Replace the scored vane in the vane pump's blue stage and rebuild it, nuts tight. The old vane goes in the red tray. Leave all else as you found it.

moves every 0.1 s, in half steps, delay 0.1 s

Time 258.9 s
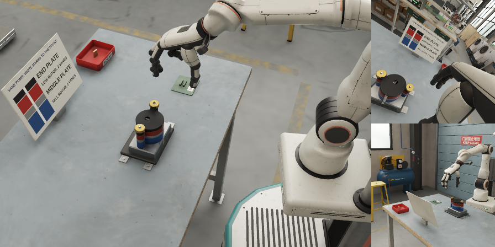C547 R503726514499600500410499543100t521506677i534627679m509627678r486557593l470555585e636653481

R534488525501486497500
R514496512
R503500503
hold
hold
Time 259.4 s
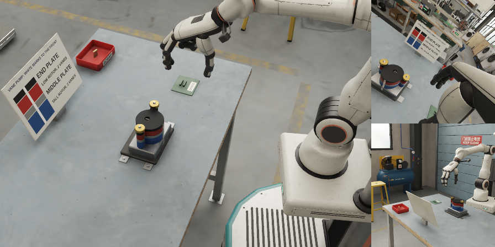C547 R511724520500600500406500533100t521506677i534627679m509627678r486557593l470555585e641654477

hold
hold
hold
R500502500
hold
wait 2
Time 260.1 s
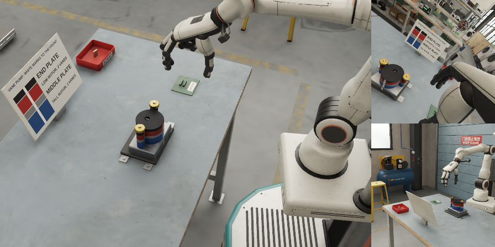C547 R511724520500600500406500533100t521506677i534627679m509627678r486557593l470555585e641654477

hold
hold
hold
hold
hold
